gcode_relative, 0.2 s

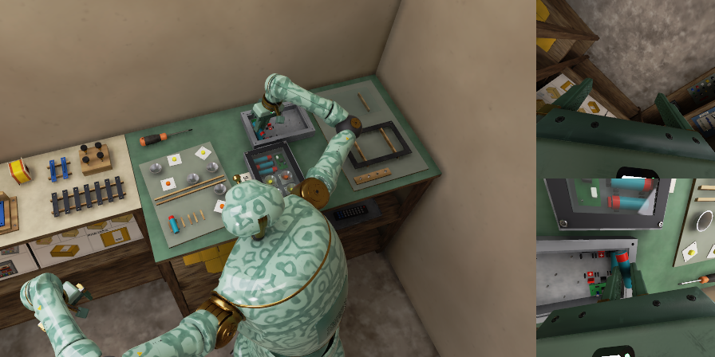R 485 -430 884, 17 23 -96, 32 90 28, 17. L 525 439 880, 0 -1 -100, -1 100 -1, 110. Base. Camera -64 423 2138, 27 -46 -85, -82 -57 5

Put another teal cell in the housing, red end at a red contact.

T1 G91 G1 X-5.8 Y-24.3 Z-11.3 A2.4 B2.0 C-10.0 S9.0
